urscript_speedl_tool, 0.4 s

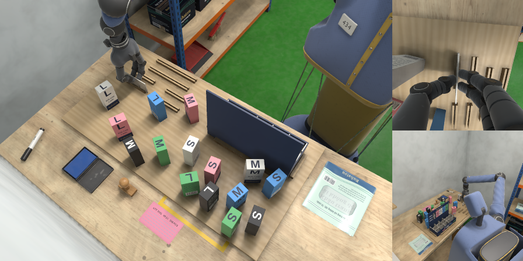R -281 940 804, 3 100 4, 60 -5 80, 0, tips 0 -13 177, 15 10 179, -15 10 178. Base. Camera 1916, -4 86 51, 100 5 0

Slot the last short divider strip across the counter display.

speedl(in_tool([-0.001, 0.002, -0.038, 0.00, 0.00, 0.02]), a=5)
rq_move(255)
set_thumb([0.000, 0.025, -0.016])
set_index([0.000, -0.017, -0.011])
set_middle([0.000, -0.014, -0.011])
set_base([0.000, 0.000, 0.000])
